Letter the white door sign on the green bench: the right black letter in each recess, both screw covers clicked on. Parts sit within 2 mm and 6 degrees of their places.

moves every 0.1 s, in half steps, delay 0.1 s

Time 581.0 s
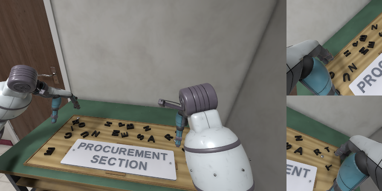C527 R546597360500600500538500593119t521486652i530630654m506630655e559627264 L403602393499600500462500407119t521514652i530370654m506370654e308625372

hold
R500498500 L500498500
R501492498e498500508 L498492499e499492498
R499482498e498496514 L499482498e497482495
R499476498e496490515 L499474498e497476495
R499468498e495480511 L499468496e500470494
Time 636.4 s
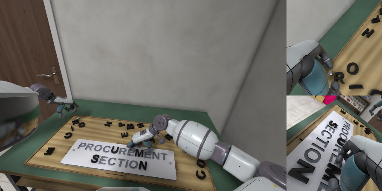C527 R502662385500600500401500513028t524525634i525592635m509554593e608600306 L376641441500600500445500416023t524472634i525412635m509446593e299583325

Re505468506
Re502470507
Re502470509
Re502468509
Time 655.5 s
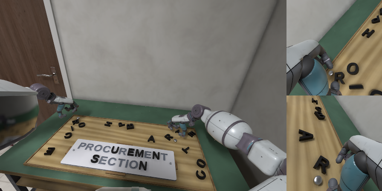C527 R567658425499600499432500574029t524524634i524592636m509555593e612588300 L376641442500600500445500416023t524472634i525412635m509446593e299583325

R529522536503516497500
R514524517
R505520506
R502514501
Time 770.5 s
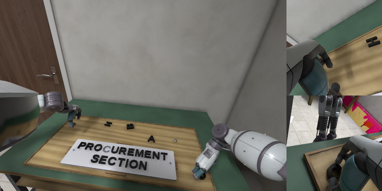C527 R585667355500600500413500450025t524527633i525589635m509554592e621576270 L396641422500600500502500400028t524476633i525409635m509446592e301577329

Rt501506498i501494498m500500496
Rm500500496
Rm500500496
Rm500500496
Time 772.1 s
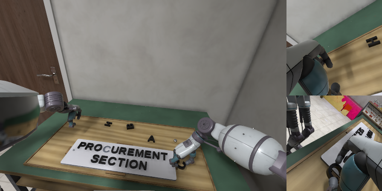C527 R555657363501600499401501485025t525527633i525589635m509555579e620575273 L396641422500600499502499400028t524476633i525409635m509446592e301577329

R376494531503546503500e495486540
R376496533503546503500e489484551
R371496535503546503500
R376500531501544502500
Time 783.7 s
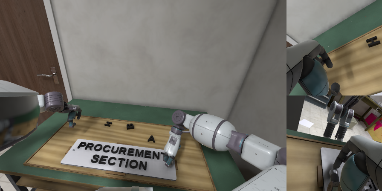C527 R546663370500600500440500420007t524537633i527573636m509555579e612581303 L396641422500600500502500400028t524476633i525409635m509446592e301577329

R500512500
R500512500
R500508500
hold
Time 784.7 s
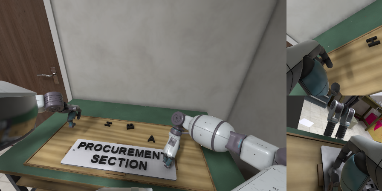C527 R545665370500600500440501420007t523537633i527573635m509555579e612582303 L396641422500600500502500400028t524476633i525409635m509446592e301577329

R505520497
R505520497
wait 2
R505522497t502512496i502489496m500501500
R505524497
R505528497
R505530497
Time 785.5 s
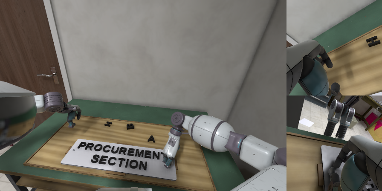C527 R545666370501600501440501420007t523537632i527573634m509556579e612582304 L396641422500600500502500400028t524476633i525409635m509446592e301577329

R505532497
R505532497
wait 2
R505520497
R506508495
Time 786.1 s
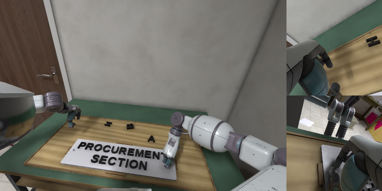C527 R545666371501600501440501420008t523537632i527574633m509556579e611582304 L396641422500600500502500400028t524476633i525409635m509446592e301577329

R505500497
R505496497
R503494497
Ri502488494
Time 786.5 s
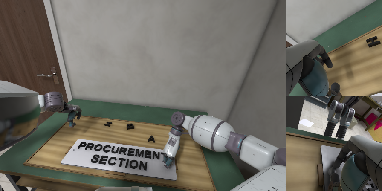C527 R546665370500600500440500420007t523538634i527573635m509556579e612582303 L396641422500600500502500400028t524476633i525409635m509446592e301577329

R502498499t502512494
hold
Rt502509496i502491496 Lt500498500i500501500
R502496499t501503499i501497499 Lt500494500i500505501
Rt500499500i500501500 Lt500491500i501508501
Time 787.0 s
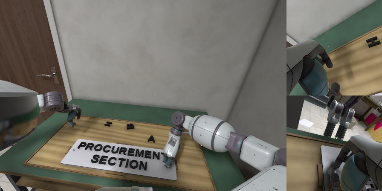C527 R545665370500600500440500420007t523538634i527573636m509556579e612582303 L396641422500600500502500400027t524475633i525409635m509446592e301577329

R502496499 Lt500492500i500503500
R502494499t500498500 L499502502t500498499i500502499m500500499
R500490500t500498500i500502500 L494508513500496500500t500504500i500502500m500500501
R495484503500502500500t500497500i499505500m500499506e499492504 L485514529500492500500t500502500i501505500
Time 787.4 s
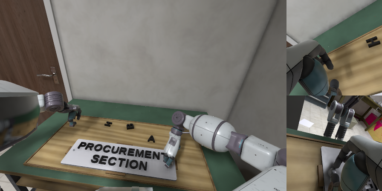C527 R546664370500600500440500420008t523536634i527574636m509556579e612582303 L396641422500600500502500400017t524467633i525415635m509446592e302578329

R487478515500510500500t501500500m500500507e498488508 L474526555500486500500t500498500m500500501
R478474531500522500500t501502500m500500507 L463538577500482500500t500496500
R463480556500540500500m500500507 L457546590500478500500t500495500i500501500
R448486579500556500500m500499506 L456548593502478501500t500498499i500503499m500500499e535518537
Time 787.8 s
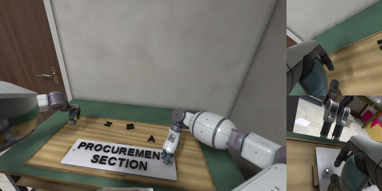C527 R543659373500600500434501425011t524536634i526579636m509556586e612580304 L391646433500600499511499401015t524467633i526419635m509446593e305580332

R440486591499566502500m500499505 L456546593502478501500t501495498i501507498m500500496e537514538
R437482594501570502500m500500502 L457542592502476501500t500499500i500499500m499500500e541518539
R438476592501570502500m500500501 L459538584502478501500m500500501e541520537
R438474592502570501500m500500501 L464530575504480501500i499496501e540516535
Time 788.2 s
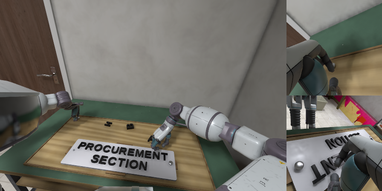C527 R530656393501600499406501467009t524537634i526579636m509555592e607580314 L381656454500600498530498405009t525463633i526422634m508446592e315584342

R435474594502570501500 L474524555504486501500
R435474594504570501500e482486532 L484524535502492501500
R435474594503570503500e479480536 L491524516501496502500
R436472592504570501500 L496522505
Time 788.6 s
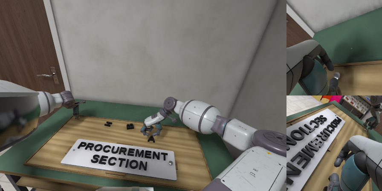C527 R516650413501600498401501517009t524537634i526579636m509554593e602577322 L376662465501600499538499408011t524464633i526419635m509446593e320587347

R438474590504568501500 L500512500
R438474590504568501500
R442478585504564501500e457464554
R446478578504558499500
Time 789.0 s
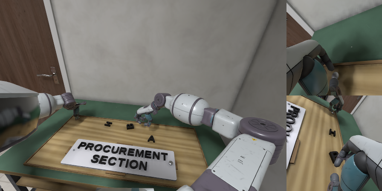C527 R503644432500600498421501562009t524537634i526579636m509554593e594571333 L376664465500600500538500408011t524464633i526419635m509446593e320588347

R460484559504544499500
R474488538504530499500
R491496518
R498498506502504501500
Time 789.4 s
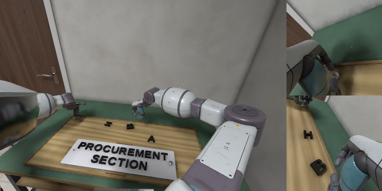C527 R496641443500600499442500581009t524537634i526579636m509554593e588568340 L376664465500600500538500408011t524464633i526419635m509446593e320588347

hold
hold
L499504504
L496508507
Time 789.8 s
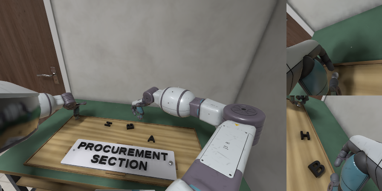C527 R496641443500600500442500582009t524537634i526579636m509554593e588568340 L376664465500600500538500408011t524464633i526419635m509446593e320588347

L498512506
L499512502
L500510500
L500508500
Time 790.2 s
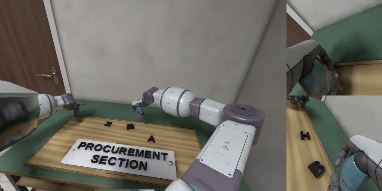C527 R496641444500600500442500581009t524537634i526579636m509554593e588568340 L376666466500600500538500408011t524464633i526419635m509446593e321589347

hold
hold
hold
Lt500497500i500501500
Lt500494500i501504500
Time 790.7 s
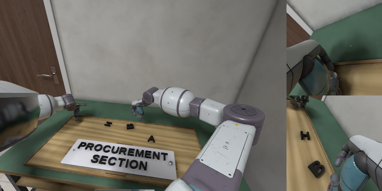C527 R496641443500600500442500581009t524537634i526579636m509554593e588568340 L376667466500600500538500408010t524463633i526420635m509446593e321589347

hold
Li501504500
Lt500502500i500501500
Lt500500498i500503498m500500498
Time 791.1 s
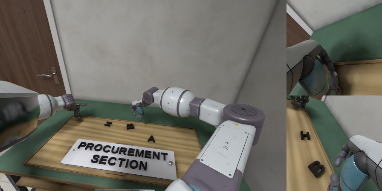C527 R496641443500600500442500581009t524537634i526579636m509554593e588568340 L376666466500600500538500408005t524460634i527422635m509446593e321589347

Lt500499498m500500496
Lt500497499i500503499
Lt500496499m500500496
Lt501495499i501504499m500500496
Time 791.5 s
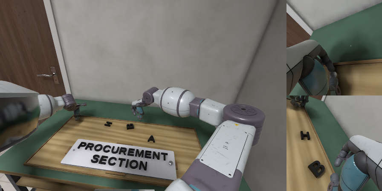C527 R496641443500600500442500581009t524537634i526579636m509554593e588568340 L376667466500600500538500408006t524461633i526423635m509446588e321589347

Lt501495498m500500496
L500500500t501494498i501505498m500500496
L500488500t500496499i500503499m500500496
L501476498
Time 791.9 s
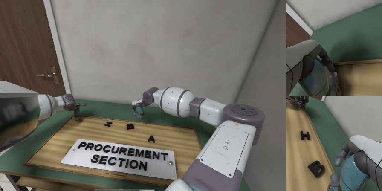C527 R496641443500600500442500581009t524537634i526579636m509554593e588568340 L376666466500600500538500408006t524460633i527423635m509445583e321589347

L506466485501496498500m500499497
L513466464500492500500e482480489
L525470430500486500500e475480480
L534476404500482500500t501496498i501505498e470486475
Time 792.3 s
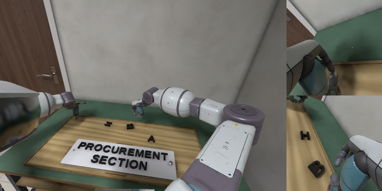C527 R496641444500600500442500581009t524537634i526579636m509554593e588568340 L378659458500600500544500410006t524460633i526423635m509444580e317586344

L539484386500480500500t501495498m500500499e472494475
L542490383498478499500t501494497i501506497e478498481
L542494383498478499500t501493497i501507497e486500485
L544496384496478501500i501508497e490504491
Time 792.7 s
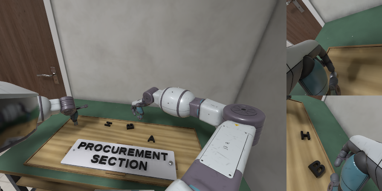C527 R496641443500600500442500581009t524537634i526579636m509554593e588568339 L387656434500600502557501418006t524460633i526423635m509444579e311585339

L543500381496478501500t501492496e497508495
L543506381496478501500t501491496e502512501
L543506381498476499500e507514504
L543512381498476499500e512520510
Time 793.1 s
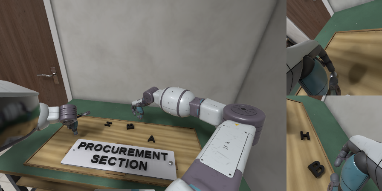C527 R496641443500600500442500581009t524537634i526579636m509554593e588568340 L395657409501600502570501428006t524460633i526423636m509444579e311587338

L540510391498480501500e517522513
L537512402496482501500e522508519
L527512429496486501500e521488521
L517510455496490501500e519476520
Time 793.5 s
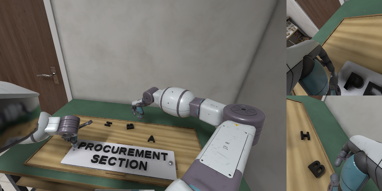C527 R496641443500600500442500581009t524537634i526579636m509554593e588568340 L401659391501600502578501437006t524460633i526423636m509445579e313590340

L509514478e514476517
L504518493t501493497e507484510
Li501507497m500500499e505492506
L499504502t500496498i501504498
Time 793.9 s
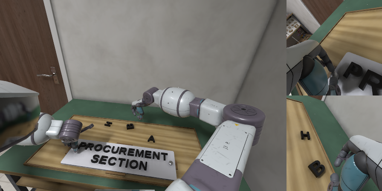C527 R496641443500600500442500581009t524537634i526579636m509554593e588568340 L403662386500600500580500440006t524460633i526423636m509445579e316586343

L500500500
Lm500500501
hold
L502502501
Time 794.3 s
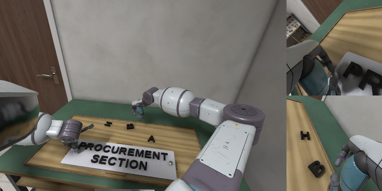C527 R496641443500600500442500581009t524537634i526579636m509554593e588568340 L403662386500600500580500440006t524460633i527423635m509445579e316585343

L504504501
L504506499
L502508499
L500512500
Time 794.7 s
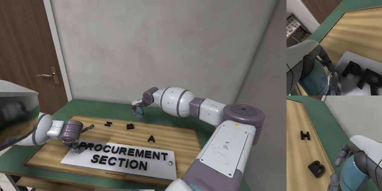C527 R496641443500600500442500581009t524537634i526579636m509554593e588568340 L404663386500600500580500440006t524460633i527423635m509444579e316586344

L498512499
hold
L500506500
Lt501495498i501505498
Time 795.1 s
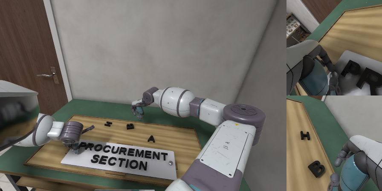C527 R496641443500600500442500581009t524537634i526579636m509554593e588568339 L404664386500600500580500440006t524460633i527423635m509444579e316587344

Lt501494498i501506498
Lt501492497i501508497
L500508500t502489496i502511496
L500512500t502488495i502512495
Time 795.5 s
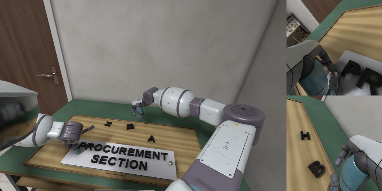C527 R496641443500600500442500581009t524537634i526579636m509554593e588568340 L403664386500600500580500440006t523460633i527423635m509444579e316587343

L500514500m500500499
L502518501
L502520501
L502524501
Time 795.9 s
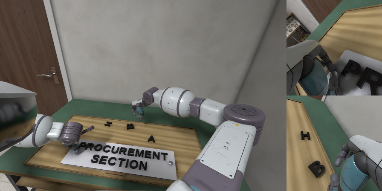C527 R496641443500600500442500581009t524537634i526579636m509554593e588568340 L403665386500600501580500440006t523460632i527423635m509444578e316587343

L502526501
L499528502
L499528502
L499530502
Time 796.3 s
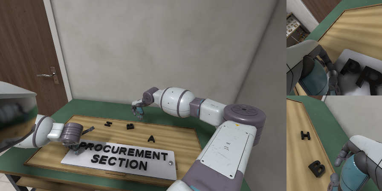C527 R496641443500600500442500581009t524537634i526579636m509554593e588568340 L403666386500600501580500440006t523460631i527423634m509444578e316588343

hold
hold
hold
L501526498t502486496i502513497
